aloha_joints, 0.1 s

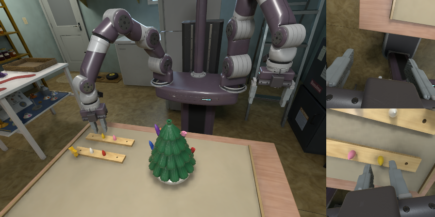R joints 25 27 20 93 0 40 -51, 434 -365 926, 0 0 -100, 43 -90 0, 30. L joints 27 -9 7 132 0 50 -27, 270 292 1055, 0 -1 -100, 0 -100 1, 94. Torso joints 685. Base. Camera 880 110 1404, -78 -29 -56, -30 95 -7
[0.465, -0.152, 0.114, 2.304, 0.008, 0.881, -0.471, 1.00, 0.441, 0.468, 0.345, 1.626, 0.001, 0.700, -0.889, 0.32, 0.685, 0.000, 0.000, 0.000]

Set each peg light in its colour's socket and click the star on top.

[0.464, -0.152, 0.114, 2.304, 0.008, 0.881, -0.470, 1.00, 0.441, 0.481, 0.352, 1.622, 0.001, 0.682, -0.888, 0.32, 0.685, 0.000, 0.000, 0.000]
